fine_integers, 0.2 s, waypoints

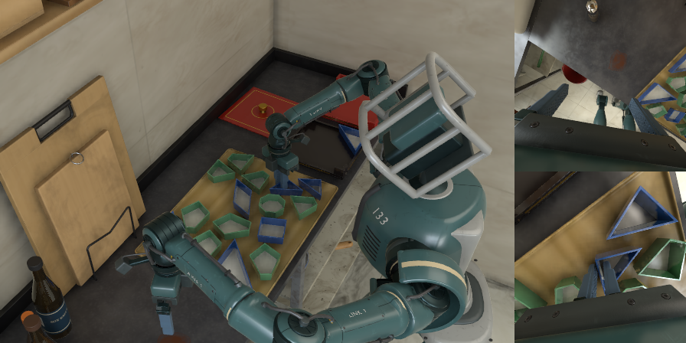R 358 -397 25, -7 6 -100, -73 67 9, 13. L 522 246 271, 0 0 -100, 0 -100 0, 110. Base. Camera 268 979 1301, 9 -74 -66, -99 -12 0
35777,-39676,2457,12499,-28379,-1318,1327,52249,24616,27125,-31415,-8,-2,11000,0,0,0

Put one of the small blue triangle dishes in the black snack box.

35784,-39668,2468,12505,-28379,-1314,27,52251,24616,27120,-31416,-7,0,11000,2,1,0
